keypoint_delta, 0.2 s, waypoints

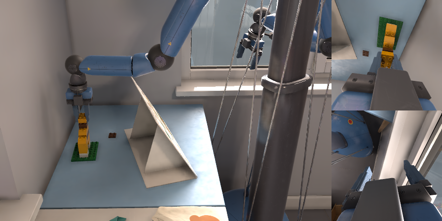R 370 577 1580, -17 97 17, -45 -23 86, 94. L -338 687 1246, 0 100 0, -100 0 -7, 31. Base. Camera 1570, 0 47 88, 100 1 0

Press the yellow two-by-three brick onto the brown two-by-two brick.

R500500500 L500500500510500501490500499 B500500500
